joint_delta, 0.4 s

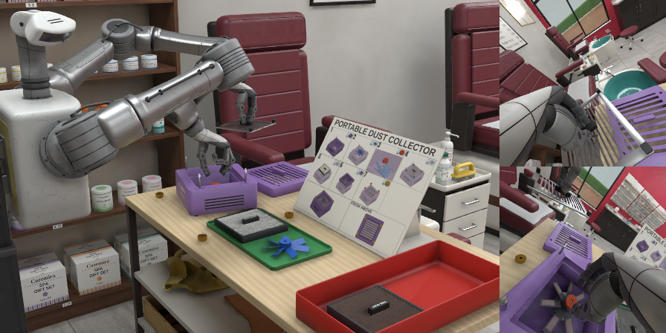R joints 110 24 -98 94 -107 76 -69, 573 77 100, 0 0 -100, 97 -24 0, 32, tips 15 27 134, 26 75 135, 7 75 135, -11 43 71. L joints 107 53 -105 71 -94 61 -117, 780 220 204, 0 0 -100, -94 -34 0, 7, tips 16 -38 134, 26 -61 135, 6 -60 135, -11 -47 60. Torso joints 644. Base. Camera -277 -1427 669, 52 80 -31, 84 -55 -1

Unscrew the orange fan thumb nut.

R472477482495468489528499t500500500i500500500r500500500 L501500500501500500500493t500480493i498510496m500509496r500501500 B500500500
